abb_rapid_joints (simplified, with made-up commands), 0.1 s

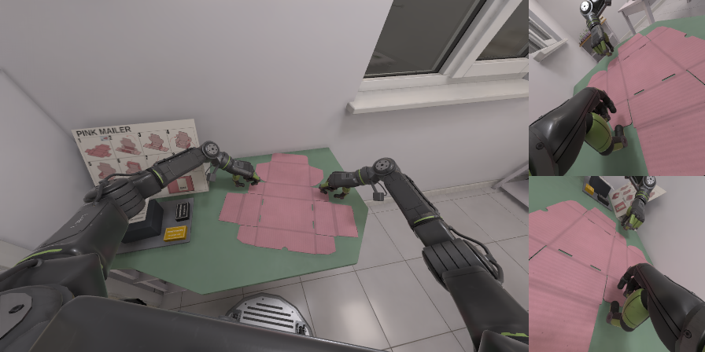R joints 46 29 -39 57 90 -74 -77, 553 -191 808, 2 14 -99, 16 98 14, 14, tips 17 27 106, 17 68 108, 7 44 74, -10 40 66, -22 39 60. L joints 58 35 -70 63 110 -57 -71, 548 148 813, 2 -14 -99, -18 97 -14, 14, tips 17 -27 106, 17 -68 108, 6 -43 75, -10 -40 66, -22 -39 59. Torso joints 438. Base. Head 9 49. Camera 101 12 1404, 65 10 -75, 15 -99 0
T_ROB_R: MoveAbsJ [46.4,29.4,-39.2,56.9,89.6,-74.3,-76.7], v10, fine, tool0;
T_ROB_R: g_MoveTo 14.2;
T_ROB_R: Set_thumb [17.1,26.6,106.2];
T_ROB_R: Set_index [17.2,67.9,107.8];
T_ROB_R: Set_middle [6.6,43.8,74.4];
T_ROB_R: Set_ring [-9.8,40.5,66.2];
T_ROB_R: Set_little [-21.5,38.9,59.5];
T_ROB_L: MoveAbsJ [57.8,35.0,-69.8,62.9,109.6,-57.2,-70.8], v10, fine, tool0;
T_ROB_L: g_MoveTo 13.9;
T_ROB_L: Set_thumb [17.5,-26.7,106.5];
T_ROB_L: Set_index [17.5,-67.8,107.6];
T_ROB_L: Set_middle [6.4,-43.4,74.6];
T_ROB_L: Set_ring [-9.8,-40.1,66.2];
T_ROB_L: Set_little [-21.5,-39.4,59.4];
Set_torso [438.1];
Set_base [0.0,0.0,0.0];
Set_head [8.5,48.6];

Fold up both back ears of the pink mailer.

T_ROB_R: MoveAbsJ [50.2,24.0,-39.5,43.8,89.1,-73.7,-83.7], v600, fine, tool0;
T_ROB_R: g_MoveTo 14.4;
T_ROB_R: Set_thumb [17.1,26.2,106.6];
T_ROB_R: Set_middle [6.1,43.8,74.2];
T_ROB_R: Set_ring [-9.8,40.8,66.3];
T_ROB_R: Set_little [-21.4,38.9,59.5];
T_ROB_L: MoveAbsJ [57.3,29.2,-68.6,52.9,109.9,-58.0,-77.3], v400, fine, tool0;
T_ROB_L: Set_thumb [17.4,-25.7,106.3];
T_ROB_L: Set_index [17.4,-67.9,107.6];
T_ROB_L: Set_middle [6.3,-43.9,74.5];
T_ROB_L: Set_ring [-9.9,-40.9,66.2];
T_ROB_L: Set_little [-21.4,-39.5,59.5];
Set_base [0.1,0.0,0.0];
Set_head [8.4,48.7];
